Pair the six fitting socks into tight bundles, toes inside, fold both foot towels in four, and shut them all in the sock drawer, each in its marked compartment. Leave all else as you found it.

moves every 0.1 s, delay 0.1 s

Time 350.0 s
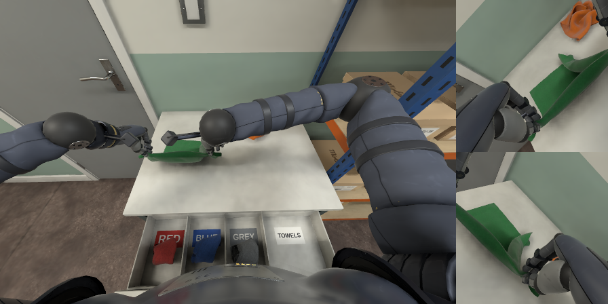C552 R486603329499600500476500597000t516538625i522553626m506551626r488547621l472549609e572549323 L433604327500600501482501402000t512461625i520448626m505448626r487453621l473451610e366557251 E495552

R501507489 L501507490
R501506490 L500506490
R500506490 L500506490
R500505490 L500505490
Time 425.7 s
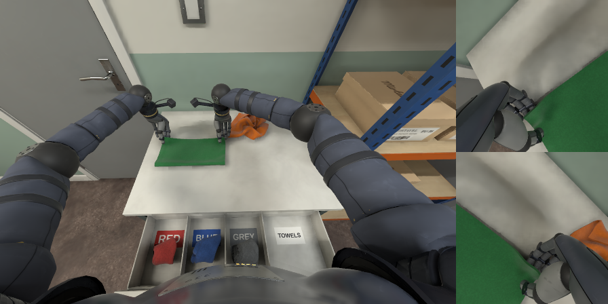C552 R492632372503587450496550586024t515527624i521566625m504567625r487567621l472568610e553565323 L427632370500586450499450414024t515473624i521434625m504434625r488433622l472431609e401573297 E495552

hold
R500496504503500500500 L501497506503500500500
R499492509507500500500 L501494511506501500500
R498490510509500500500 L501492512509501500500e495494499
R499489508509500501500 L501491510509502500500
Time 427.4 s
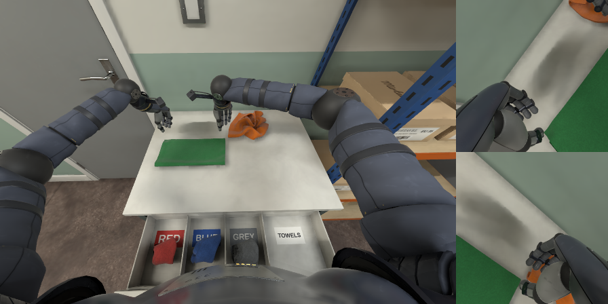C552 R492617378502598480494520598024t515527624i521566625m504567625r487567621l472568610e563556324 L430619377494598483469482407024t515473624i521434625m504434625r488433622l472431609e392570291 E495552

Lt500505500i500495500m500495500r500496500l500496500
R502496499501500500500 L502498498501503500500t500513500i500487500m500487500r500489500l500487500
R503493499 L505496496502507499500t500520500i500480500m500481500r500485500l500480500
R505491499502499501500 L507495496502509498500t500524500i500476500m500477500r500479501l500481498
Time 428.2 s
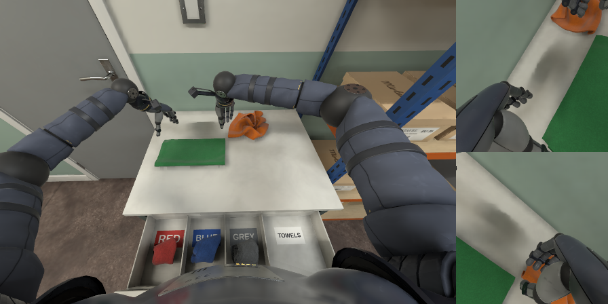C552 R495611377501599484493516598024t515527624i521566625m504567625r487567621l472568610e568553323 L435616375495599489448488415096t515511623i521397625m504394626r488394622l472397603e390571289 E495552

R506490498502500500500 L508496493503511498500r500498500
R507490498502499500500 L509496493503512498500
R507490497503499500500 L510497494503512498500
R507491497503500500500 L511498493502512498500
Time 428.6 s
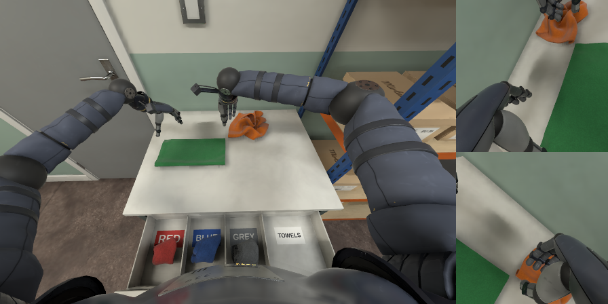C552 R498607376501599488492512599024t515527624i521566625m504567625r487567621l472568610e572550323 L439615372496600494435493424096t515512623i521395624m504394626r487393622l472396602e389572287 E495552

R508491497502500500500 L510498492502513498500
R508491497502499501500 L510498492503513498500
R509491497503500501500 L510498492503513497500
R509491497503500500500 L511499492502513498500e500500500
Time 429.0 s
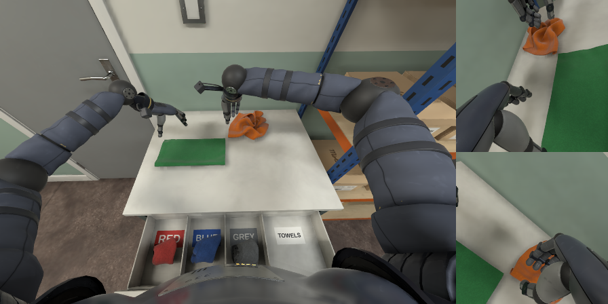C552 R501603375500600492492508599024t515527624i521566625m504567625r487567621l472568610e578549321 L443614369499600499421498438096t515512623i521395624m504394626r487393622l472396602e388574286 E495552

R509492497 L511501492501513499500
R508493496501499500500 L511501492501513499500
R509493496502499500500 L511502492500513499500
R509493496 L511502491500513500500
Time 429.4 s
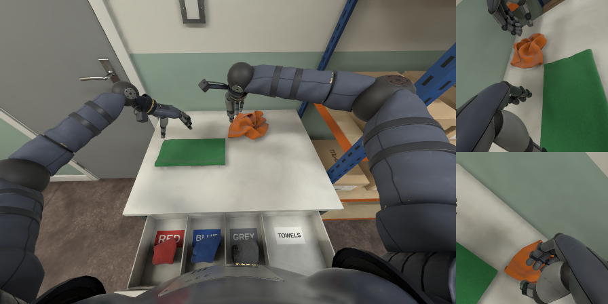C552 R505600374500600495491505599024t515527624i521566625m504567625r487567621l472568610e582547320 L448615366500600501411500455096t515512623i521395624m504394626r487393622l472396602e390575287 E495552

R510493497501500500500 L511502491500512500500
R510493496501500500500 L511503491499512500500
R510494496502500500500 L511504492499512500500
R509495496 L511504492500512500500
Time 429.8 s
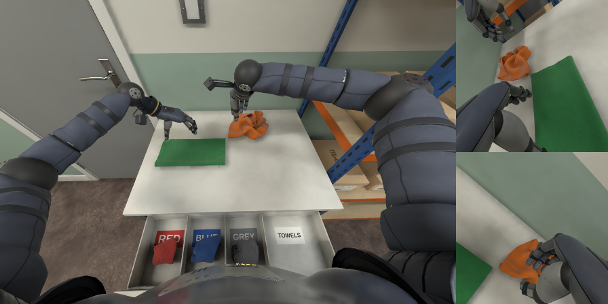C552 R509597372500600497491503600024t515527624i521566625m504567625r487567621l472568610e587545318 L453616362500600500404500473096t515512623i521395624m504394626r487393622l472396602e392576289 E495552

R509496496501499500500 L510504492500511500500
R509496496501499500500 L510504492500510500500
R509496496 L509505492500510500500
R508496497501500500500 L508505492500510500500
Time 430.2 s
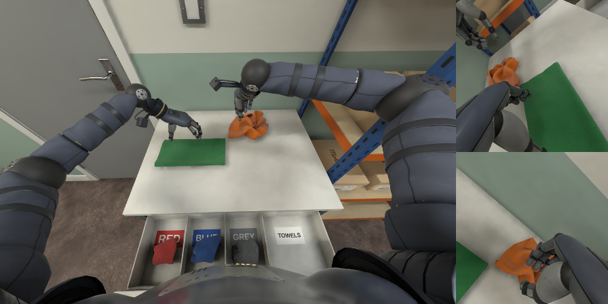C552 R513595371500600499490501599024t515527624i521566625m504567625r487567621l472568610e591545316 L457618358500600501401500489096t515512623i521395624m504394626r487393622l472396602e394577291 E495552

R507497497 L508505493500508500500
R505498498501500500500 L505503496500505500500
hold
hold
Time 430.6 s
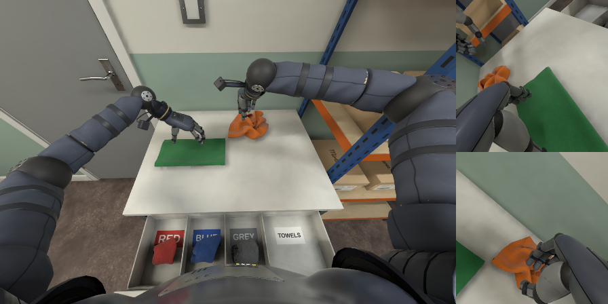C552 R515594370500600500490500599024t515527624i521566625m504567625r487567621l472568610e594544315 L459620357500600501400500497096t515512623i521395624m504394626r487393622l472396602e396578292 E495552

hold
L500504500t500491501i500508501m500508499r500508500l500506503
L501509500i500511501m500512499r500512500l500508504
L501513500499500499500t500492501i500506500m500510500
L501514500t500498501i500499500m500501501
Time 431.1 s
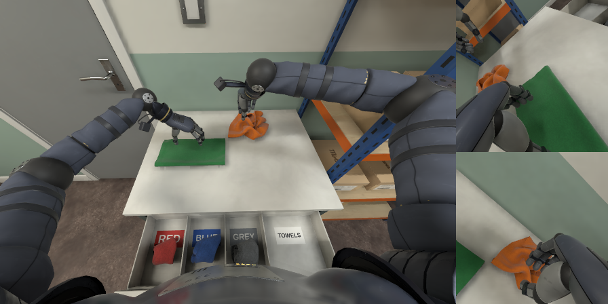C552 R515594370500600500490500599024t515527624i521566625m504567625r487567621l472568610e594544315 L460623357500600500400500497084t515503624i521405625m504405625r488404622l472403606e396580291 E495552

L501515500t500490501i500503501m500502501l500501501e501504499
L501515500t500498500i500502500m500501500e501503499
L501514501t500492501i500505501m500503500
L501515500500500499500t501480500i500511501m500507500
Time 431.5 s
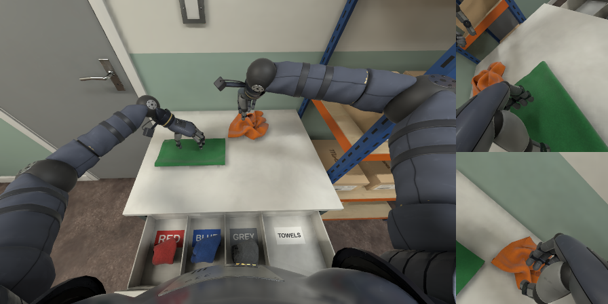C552 R515594370500600500490500599024t515527624i521566625m504567625r487567621l472568610e594544315 L460630357501600500400501497076t515497625i521406626m504406626r488405622l473404607e397582291 E495552

L501514500t500503499i500499499m500500499
L501511500m500498500
L500505500m500496500
Li500498500
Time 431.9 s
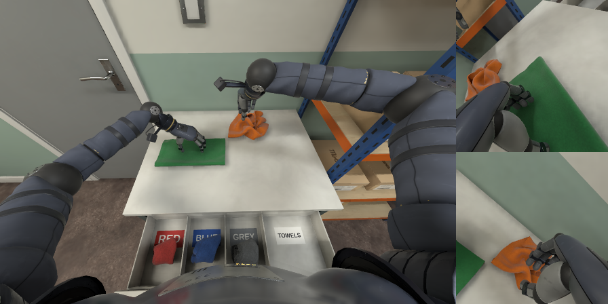C552 R515595370500600500490500599024t515527624i521566625m504567625r487567621l472568610e594545315 L461634357502600500400502497077t515498625i521406625m504406626r488405622l473404607e398584291 E495552

L500500500t500502500
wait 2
L500502499
L500503499
L500503500
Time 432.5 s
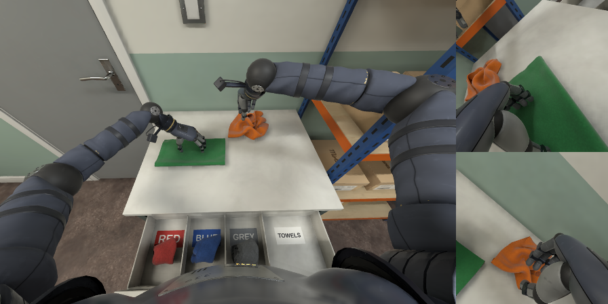C552 R515595370500600500490500599024t515527624i521566625m504567625r487567621l472568610e594545315 L461635357502600500400502497080t515500625i521406626m504406625r488405622l473404607e398585291 E495552

L500504500
L500504500t500501500
L500504500
hold
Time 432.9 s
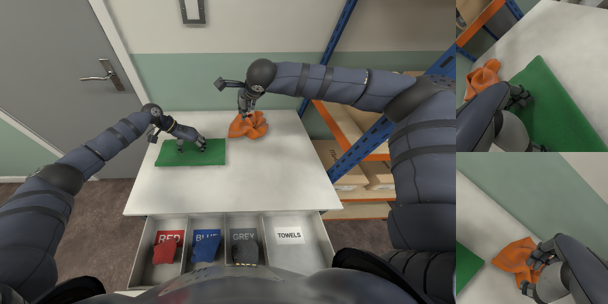C552 R515594370500600500490500599024t515527624i521566625m504567625r487567621l472568610e593545315 L461635357502600500400502497080t515501625i521406626m504406625r488405622l473404607e399585291 E495552

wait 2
Lt500496500i500504500m500505500r500505500l500503501
hold
Lt500495500i500504500m500505500r500505500
Lt500495500i500505500m500505500r500505500l500509502
Lt500494500i500505500m500505500r500505500l500510502
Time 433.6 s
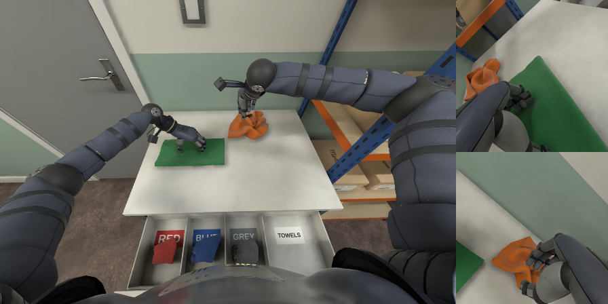C552 R515594370500600500490500599024t515527624i521566625m504567625r487567621l472568610e593545315 L461635357502600500400502497074t515499624i521409625m504410625r488411622l473408608e399585291 E495552

Lt500494500i500505500m500505500r500505500l500508501
Lt500494500i500505500m500505500r500505500l500505500
Lt500494500i500505500m500505500r500505500l500504500
L499504499t500494500i500505500m500505500r500505500l500504500
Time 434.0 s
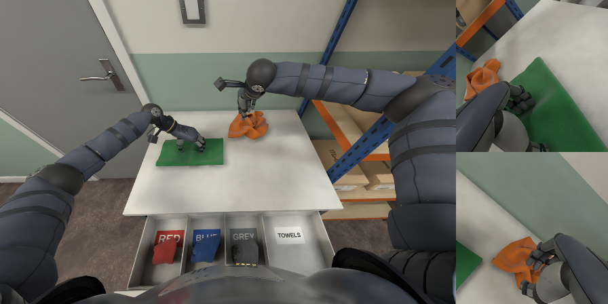C552 R515594370500600500490500599024t515527624i521566625m504567625r487567621l472568610e593545315 L461635357502600500400502497063t515494624i521415625m504416625r488418622l473419609e399585291 E495552

Lt500493500i500505500m500505500r500505500l500504500
Li500505500m500505500r500505500l500504500
L500504500t501494500i500505500m500505500r500505500l500504500
Lt501494500i500505500m500505500r500505500l500504500
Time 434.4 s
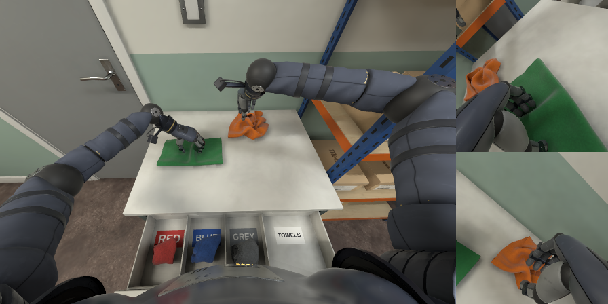C552 R515594370500600500490500599024t515527624i521566625m504567625r487567621l472568610e593545315 L460635357502600500400502497055t514490624i521420625m504421625r488423622l473424609e399585291 E495552

Lt501494500i500505500m500505500r500505500l500504500
Lt501494500i500505500m500504500r500505500l500504500
Lt500494500i500505500m500504500r500505500l500504500
Li500505500m500504500r500505500l500505500
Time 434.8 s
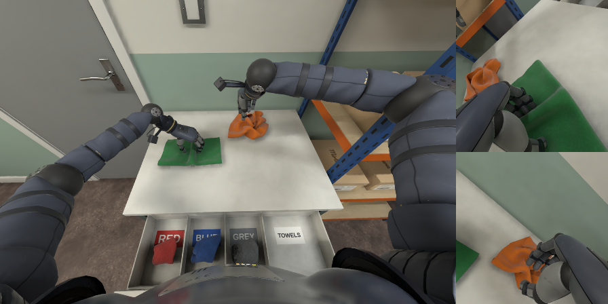C552 R515594370500600500490500599024t515527624i521566625m504567625r487567621l472568610e593545315 L461635357502600500400502497045t515486624i521425625m504427625r488430622l473429609e399585291 E495552

Lt500494501i500505500m500504501r500505500l500505500
Li500505500m500504501r500505500l500505500
Lt501494500i500505500m500504500r500505500l500505500
Lt501493500i500506500m500505500r500505500l500505500
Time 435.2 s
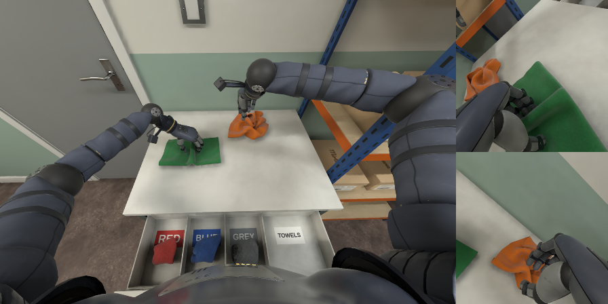C552 R515594370500600500490500599024t515527624i521566625m504567625r487567621l472568610e593545315 L461635357502600500400502497037t514482625i521430626m504432625r488436622l473435609e399585291 E495552

Lt500492500i500506500m500505500r500506500l500505500
Lt500493500i500506500m500505500r500506500l500505500
Lt500492499i500506499m500505500r500506500l500505500
Lt500491499i500507499m500505500r500506500l500505500
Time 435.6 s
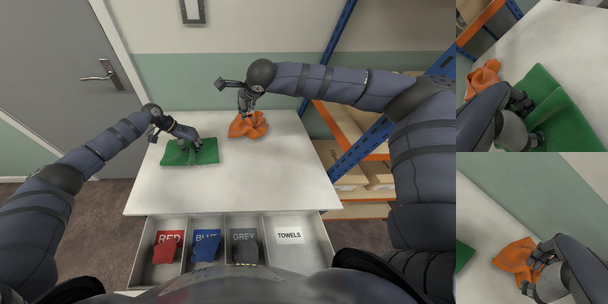C552 R515594370500600500490500599024t515527624i521566625m504567625r487567621l472568610e593545316 L461635357502600500400502497026t514478625i521436626m504438625r488443622l473442609e399585291 E495552

Lt501491499i500506500m500505500r500506499l500505500
Lt501493500m500505500r500506499l500506500
Lt501498500i500506500m500505500r500506499l500505500
L499504500i500507499m500505500
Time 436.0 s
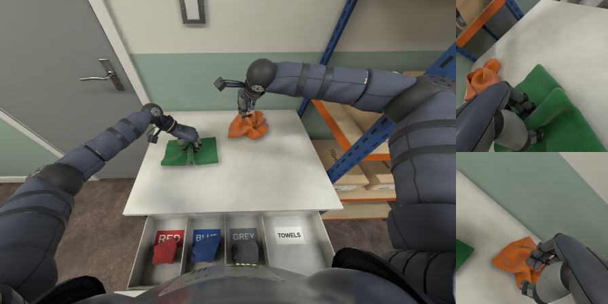C552 R515594370500600500490500599024t515527624i521566625m504567625r487567621l472568610e593545316 L461635357502600500400502497016t515473625i521442626m504443625r487449622l473449610e399585291 E495552

Li500507499m500505500r500503500
Li500507499m500506500
Lt500497499i500507499m500506500
Lt500493499i500504499m500502499
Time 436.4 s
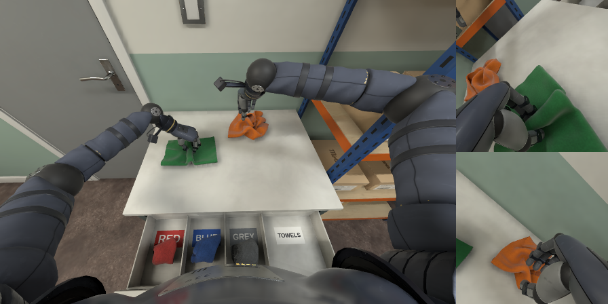C552 R515594370500600500490500599024t515527624i521566625m504567625r487567621l472568610e593545315 L461635357502600500400502497012t515475625i521448626m504448626r487453622l473451610e399585291 E495552

Lt501478495i499509496m501504497
Lt503465488i498514493m501508495
L499504499t505457481i497519490m501511494
Li497519491m501511495
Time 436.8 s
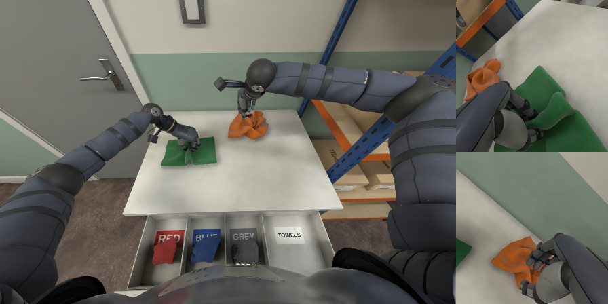C552 R515594370500600500490500599024t515527624i521566625m504567625r487567621l472568610e593545315 L461635357502600500400502497006t514471625i521451625m504450625r487453622l473451610e399585291 E495552

Lt505459482
Lt505460482i497521490m501512495
Lt505459481i497521489m500512494
Li497522489m499513494
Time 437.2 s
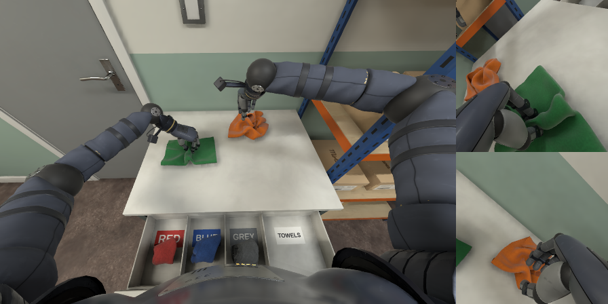C552 R515594370500600500490500599024t515527624i521566625m504567625r487567621l472568610e594545315 L461635357502600500400502497004t515470625i521450625m506450626r487453622l473451610e399585291 E495552

hold
hold
Lt505459481
hold
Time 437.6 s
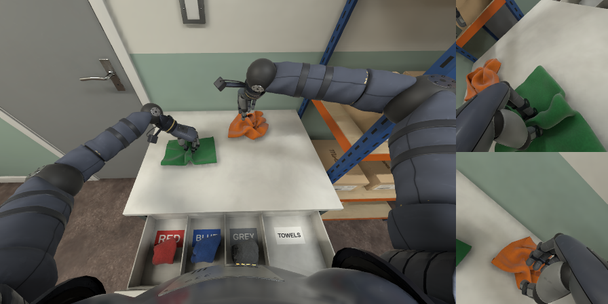C552 R515594370500600500490500599024t515527624i521566625m504567625r487567621l472568610e593545315 L461635357502600500400502497004t515469625i521449626m506451626r487453622l473451610e398585291 E495552

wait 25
L500499499
L500494499
L500490500
L500487500
L500485500
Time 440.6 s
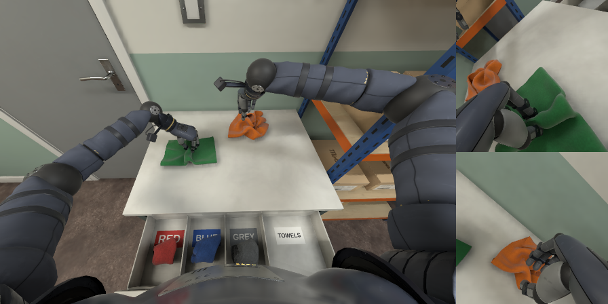C552 R515595370500600500490500599024t515527624i521566625m504567625r487567621l472568610e594544315 L461632357502600500400502497004t515469625i521449626m507451626r487453622l473451610e398583291 E495552

L500485500500500501500
L500485500
L500485499
L500484499
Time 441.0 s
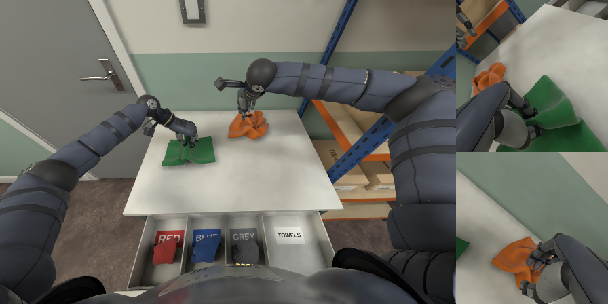C552 R515594370500600500490500599024t515527624i521566625m504567625r487567621l472568610e594544315 L460626357501600500400501497004t515469625i521449626m507451626r487453622l473451610e397581291 E495552

L500483499
L500483499
R500500500 L500483499500500501500
L500483499
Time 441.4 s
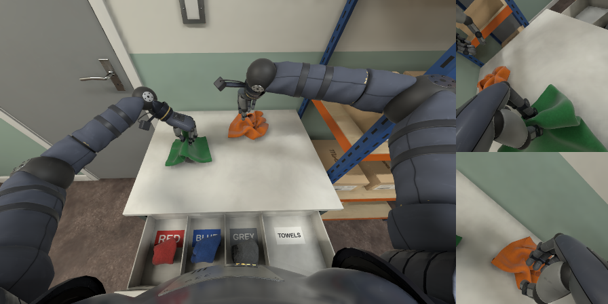C552 R515594370500600500490500599024t515527624i521566625m504567625r487567621l472568610e594545315 L460618356501600500400501497004t515469625i521449626m507451626r487453622l473451610e396578292 E495552

L501483499
L501483498
L501483498e497490501
L501484497
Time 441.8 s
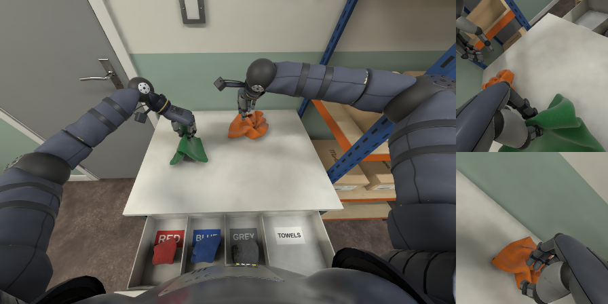C552 R515595370500600500490500599024t515527624i521566625m504567625r487567621l472568610e594545315 L461611356500600500400500497004t515469625i521449626m507451626r487453622l473451610e395574293 E495552

L501485497
L501485497
L501485498
L501486498
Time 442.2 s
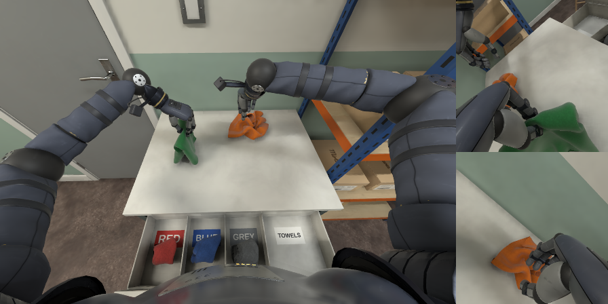C552 R515594370500600500490500599024t515527624i521566625m504567625r487567621l472568610e594545315 L461604355500600500400500497004t515469625i521449626m507451626r487453622l473451610e395571293 E495552

L501488497
L501488497
L501489497
L501493498
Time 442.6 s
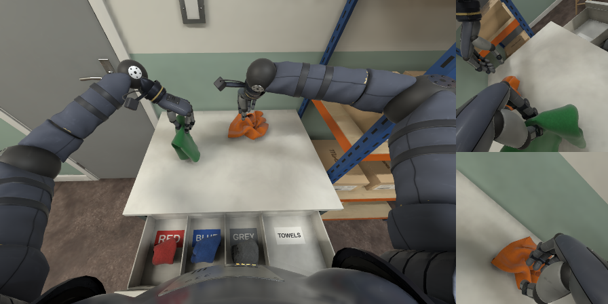C552 R515594370500600500490500599024t515527624i521566625m504567625r487567621l472568610e594545315 L462599354500600500400500497004t515469625i521449626m507451626r487453622l473451610e394570293 E495552

hold
hold
hold
hold
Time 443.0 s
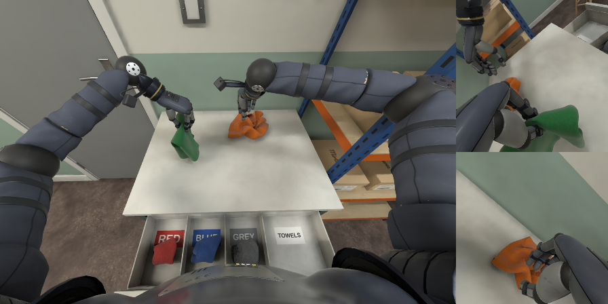C552 R515594370500600500490500599024t515527624i521566625m504567625r487567621l472568610e594545315 L462598353500600500400500497004t515469625i521449626m507451626r487453622l473451610e394569293 E495552

hold
hold
hold
hold
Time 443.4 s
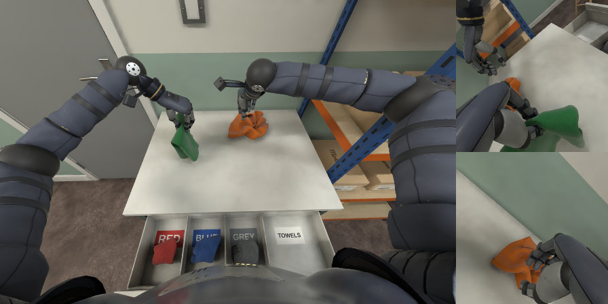C552 R515594370500600500490500599024t515527624i521566625m504567625r487567621l472568610e594545315 L462598353500600500400500497004t515469625i521449626m507451626r487453622l473451610e394569294 E495552

B496500495
B485500482
L502499499 B471501465
R503497495 B458502450
